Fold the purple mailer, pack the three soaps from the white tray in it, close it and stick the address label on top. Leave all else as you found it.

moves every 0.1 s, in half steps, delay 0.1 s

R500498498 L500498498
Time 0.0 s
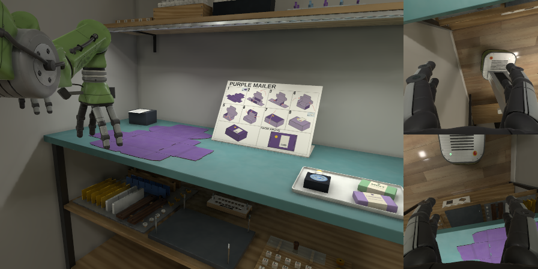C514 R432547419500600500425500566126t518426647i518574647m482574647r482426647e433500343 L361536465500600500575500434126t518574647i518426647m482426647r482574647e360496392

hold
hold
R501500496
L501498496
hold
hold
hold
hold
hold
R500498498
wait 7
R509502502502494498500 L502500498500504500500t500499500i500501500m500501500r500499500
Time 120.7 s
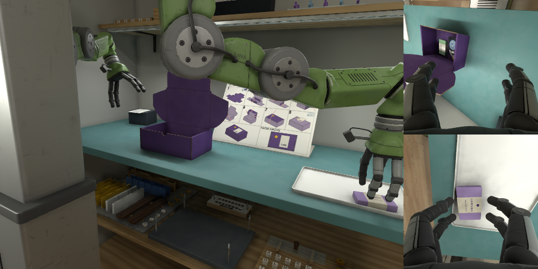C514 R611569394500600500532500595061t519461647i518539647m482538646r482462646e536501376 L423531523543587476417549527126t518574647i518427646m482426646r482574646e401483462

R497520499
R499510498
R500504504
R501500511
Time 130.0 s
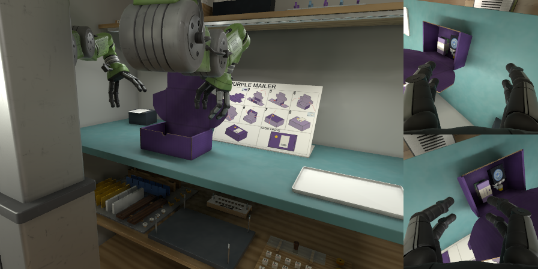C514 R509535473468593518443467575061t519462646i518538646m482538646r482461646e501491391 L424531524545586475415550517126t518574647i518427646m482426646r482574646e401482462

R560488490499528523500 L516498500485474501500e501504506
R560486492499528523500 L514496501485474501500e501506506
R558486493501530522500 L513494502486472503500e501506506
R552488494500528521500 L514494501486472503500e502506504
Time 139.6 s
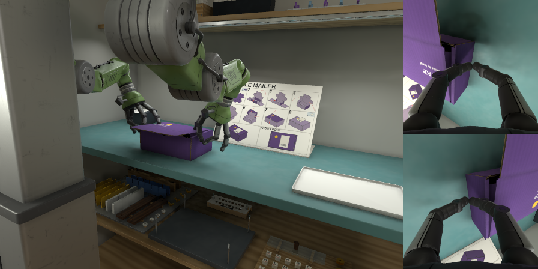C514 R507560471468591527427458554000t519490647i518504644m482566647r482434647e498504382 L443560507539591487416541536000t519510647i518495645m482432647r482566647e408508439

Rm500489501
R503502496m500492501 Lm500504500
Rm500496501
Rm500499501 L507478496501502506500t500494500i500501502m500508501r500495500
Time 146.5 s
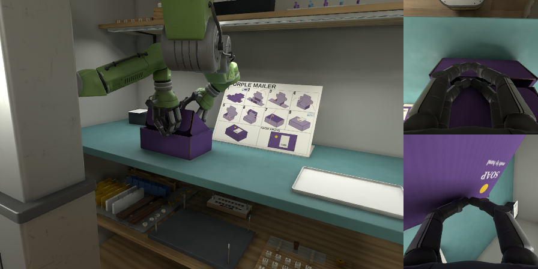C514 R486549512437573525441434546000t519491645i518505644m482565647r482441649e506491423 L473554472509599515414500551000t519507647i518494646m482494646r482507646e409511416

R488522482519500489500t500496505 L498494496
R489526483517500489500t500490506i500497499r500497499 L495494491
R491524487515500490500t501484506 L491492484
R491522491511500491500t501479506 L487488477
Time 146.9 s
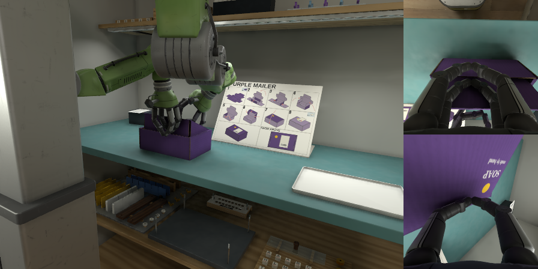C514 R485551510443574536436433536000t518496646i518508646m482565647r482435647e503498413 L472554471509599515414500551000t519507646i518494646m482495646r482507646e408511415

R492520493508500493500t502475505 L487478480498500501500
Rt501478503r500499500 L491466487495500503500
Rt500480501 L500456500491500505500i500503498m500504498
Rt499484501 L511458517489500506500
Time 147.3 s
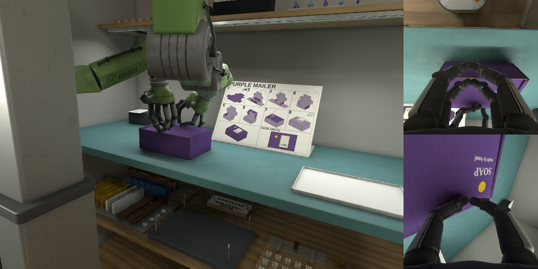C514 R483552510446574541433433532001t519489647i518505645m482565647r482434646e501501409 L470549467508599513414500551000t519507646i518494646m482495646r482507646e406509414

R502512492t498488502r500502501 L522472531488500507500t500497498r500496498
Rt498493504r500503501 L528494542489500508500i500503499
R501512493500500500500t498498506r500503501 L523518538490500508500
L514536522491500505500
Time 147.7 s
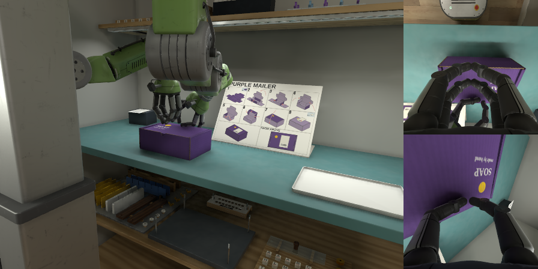C514 R484552509446574541432433532002t518487644i518505645m482565647r482435647e501501409 L473544473503600505414500551000t519507646i518494646m482495646r482507646e416503422

R499502498498500501500 L504542507495500503500
R498490501495500503500 L498536501498500501500
R500474504495502503500r500496499 L497528499
R505456509r500494498 L499520498
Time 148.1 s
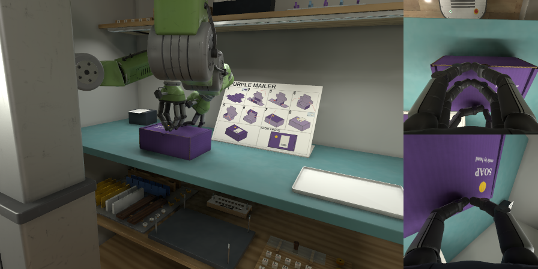C514 R484552509445574539433433532000t517489649i518505645m482565647r482437648e501500410 L475552476500600500414500551000t519507646i518494646m482495646r482507646e419504426

R505458504r500495498 L500514496
R503476501r500499499
hold
Rr500502501 Lm500503499
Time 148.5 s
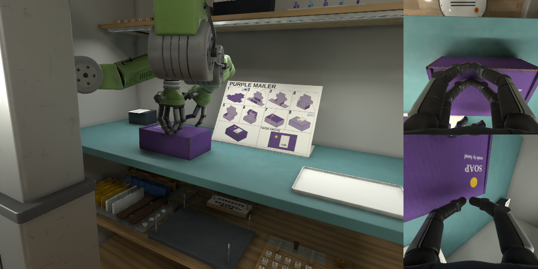C514 R485545511445574539434433534004t517485650i518505645m482565647r482432646e502497411 L475555477500600500414500550000t519507646i518494646m482495646r482508646e419506425

Lr500497499
hold
Lm500502499
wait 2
R499474498t502483496i500527502m500467500r500534500 L499480498t500499499i500501499m500500499r500499499
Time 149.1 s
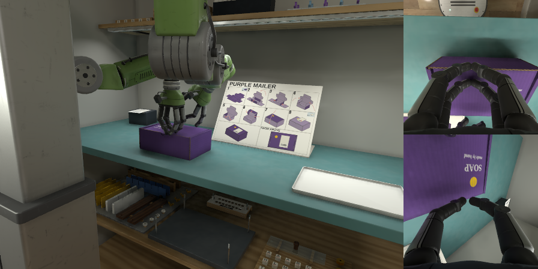C514 R485545511445574539434433534004t517485650i518505645m482565647r482434647e502497411 L475555477500600500414500550000t519507646i518494646m482495645r482508645e419506425

R502454499501496497500t502478496i500533502m500472500r500528500 L499456503499498498500t500507500i500493500m500493500r500505500
R514466492506480490500t501480497m500478499 L499446535500482491500t500515500i500484501m500486501r500512501
R527488487511464483500 L496450568500464484500t500516500i500483501m500484501r500514501
R535500485515458478500 L495458587502456478500t500510500m500488501
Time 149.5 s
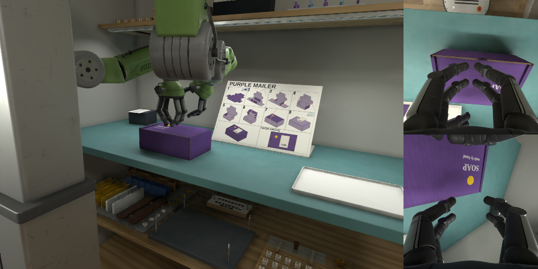C514 R488539509445576534425437521057t518463647i518536647m482538647r482461647e503494413 L475545484507600501408506538021t519520646i518482646m482484646r482517646e420501429

R536500487515456478500t500499500 L489470593502456478500i500494500
R536500487515456478500 L481484595505456479500i500499500m500498500r500502500
R535500485515456478500 L474492599507454480500t500499500
R537510468513450474500 L458492614507448480500t500499501m500506500
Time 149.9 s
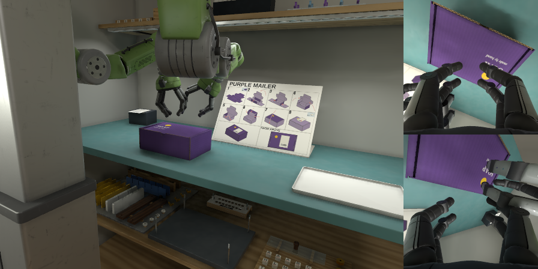C514 R495538510449582527414449491064t518462647i518542647m482538647r482462647e506491419 L475542499519598508403517518030t519523646i518477646m482469647r482522646e419502433

R494494497500512509500 L499496498495496498500i500501500m500512499
R500498496500500500500i500493500 L500498496500500500500m500518499r500499500
Ri500494500 Lt500499500m500514499
R507498496i500497500 Li500501500m500506500
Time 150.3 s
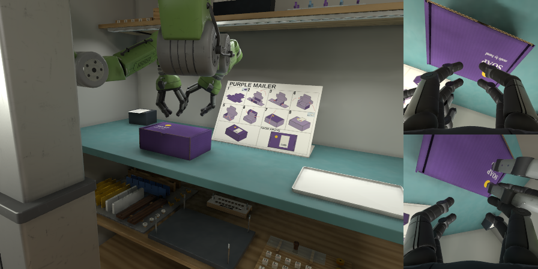C514 R496537510452584525412454487061t518462647i518538647m482538647r482462647e506490419 L475542498517598511404515522028t519522647i518478646m482479646r482522646e419503432

Lt500499500
L497498490m500500501
Ri500502500 L489496467m500499500
R502498492505492497500 L466498459m500497500
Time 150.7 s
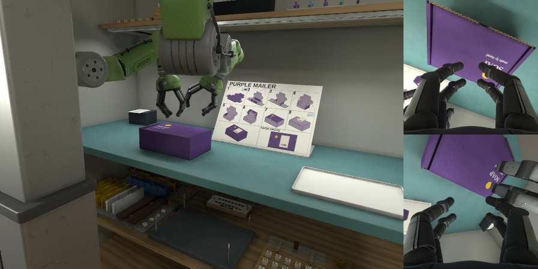C514 R497537510451584524413454485058t518462647i518536647m482538647r482462647e506490420 L475542497518598509403516521027t519521647i518479646m482483647r482521646e419502432

R517500486510476490500i500502500 L420496483500498500500m500496500
R531502481514462481500 L389496522499494498500
R535504481515456478500 L393502563499486494500
R536506482515454478500 L413504591499476489500
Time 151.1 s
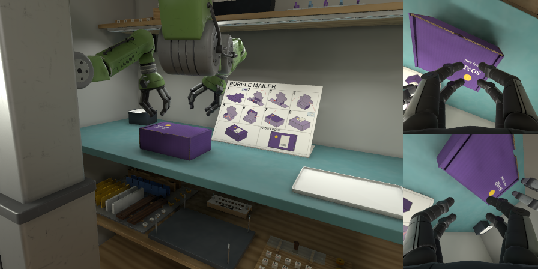C514 R501538506455586522414464463060t518462647i518537647m482538647r482462647e507490419 L457541497520598510403518517027t519521647i518479646m482480647r482521646e412503425

R537506484516456480500 L438502598499466487500
R538506482516456480500 L456500595502458483500
R537506475515456478500 L467500589504454482500
R534502474517456477500 L470498587506452481500
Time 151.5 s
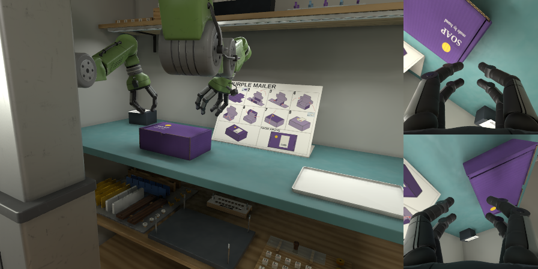C514 R510540503462591518428483433060t518462647i518538647m482538647r482462647e509492419 L444542519528595515405530491027t519521647i518479646m482479647r482521646e410503435

R535502476518456479500 L470498590510452481500
R531504481513462482500 L464500593513454479500
R517502489506480490500 L460502597515454478500
L455502600515454478500
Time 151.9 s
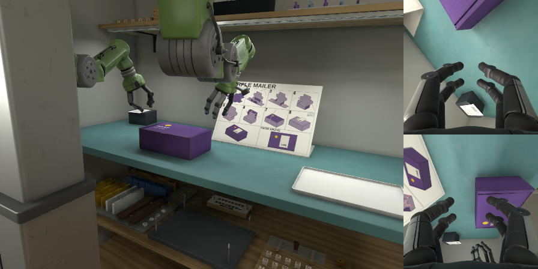C514 R517540499470594518450501413060t518462647i518538647m482538647r482462647e510496416 L437542539534588532419545462027t519521647i518479646m482479647r482521646e408504443

R500500500500500500500 L449502599517456477500
L446504593521458477500
R498498496 L441506592521458477500
L437514589522458474500
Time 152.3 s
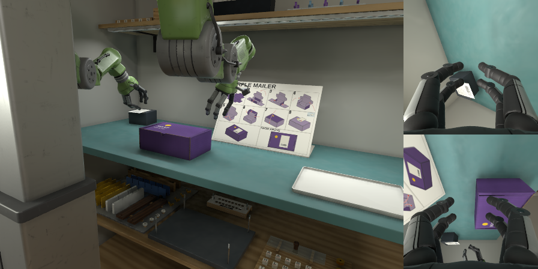C514 R517541499470594518450501413060t518462647i518538647m482538647r482462647e510496416 L424544564535576555447565445027t519521647i518479646m482479647r482521646e404506452

L434532584524458473500
L437556576524462473500
L447580566527470474500
L462582546525478479500
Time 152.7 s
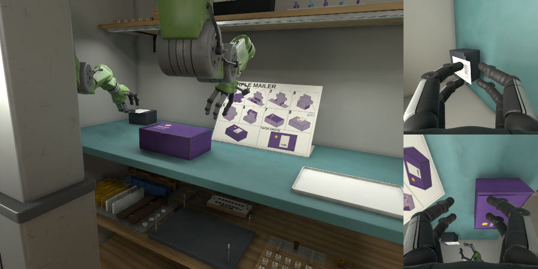C514 R517540499470594518450501413060t518462647i518538647m482538647r482462647e510496416 L412552580532560573474580446027t519521647i518479646m482479647r482521646e400509456

Re502496504 L479548521516488491500e496528509
hold
hold
hold
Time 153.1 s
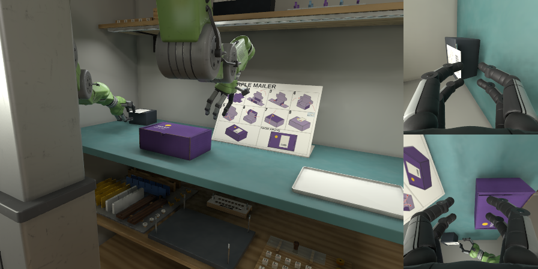C514 R517540499470594518450501413060t518462647i518538647m482538647r482462647e510495416 L407561585530551581484586452027t519521647i518479646m482479647r482521646e399515458

hold
hold
L502500499
L502500499
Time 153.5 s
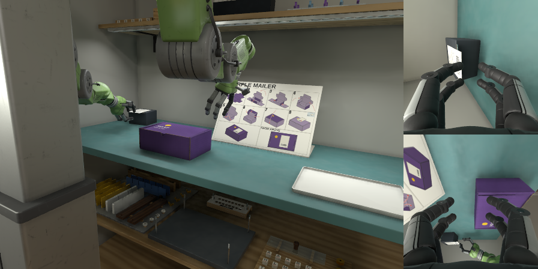C514 R517540499470594518450501413060t518462647i518538647m482538647r482462647e510495416 L408561585530551581483586452027t519521647i518479646m482479647r482521646e399515458

hold
hold
Re502488504 L511488519e500470530
L520480541503502501500
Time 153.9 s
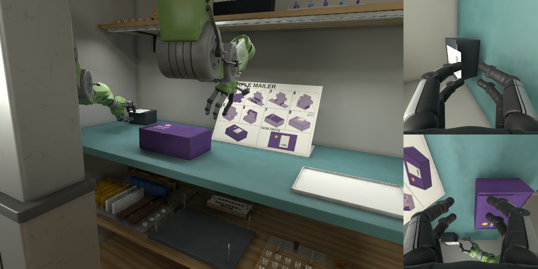C514 R517541499470594518450501413060t518462647i518538647m482538647r482462647e510495416 L408561585530551581483586452027t519521647i518479646m482479647r482521646e399515459

L518484540
L511498524
L506496511
hold
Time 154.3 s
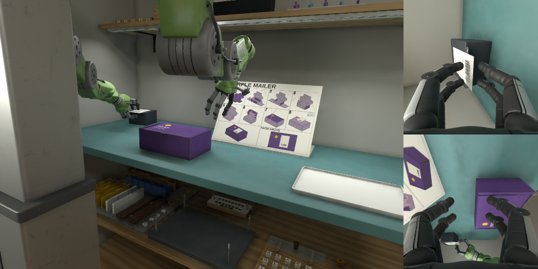C514 R517541499470594518450501413060t518462647i518538647m482538647r482462647e510494416 L411559594530550581483586453027t519521647i518479646m482479647r482521646e399508467

hold
hold
hold
hold
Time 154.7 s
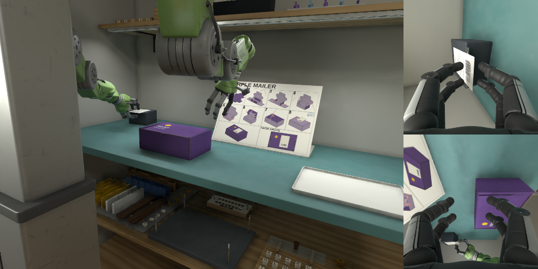C514 R517540499470594518450501413060t518462647i518538647m482538647r482462647e510494415 L411559593530550581483586453027t519521647i518479646m482479647r482521646e399508468

Lt500495500i500504500m500505500r500496500
hold
Lt500495500i500504500m500505500r500496500
Lt500495500i500504500m500505500r500496500
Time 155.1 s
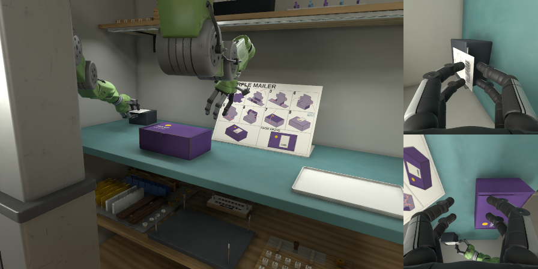C514 R517541499470594518450501413060t518462647i518538647m482538647r482462647e510494415 L411559593530550581483586453019t519517647i518482646m482483647r482518646e399508468

Lt500495500i500504500m500505500r500496500
Lt500495500i500504500m500505500r500496500
Lt500495500i500504500m500506500r500496500
Lt500495500i500504500m500506500r500496500
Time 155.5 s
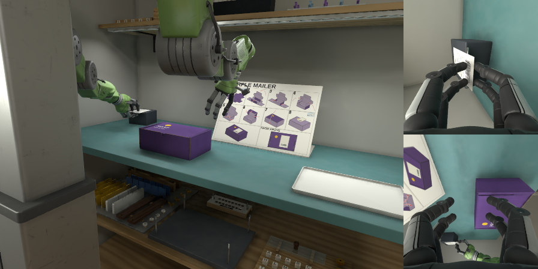C514 R517540499470594518450501413060t518462647i518538647m482538647r482462647e510494415 L411559593530550581483586453009t519511647i518486646m482488647r482514646e399508468

Lt500495500i500504500m500506500r500496500
Lt500495500i500504500m500505500r500496500
L502494495t500499499i500505500m500501499r500496500
Lt500500499i500500499m500501499r500495500
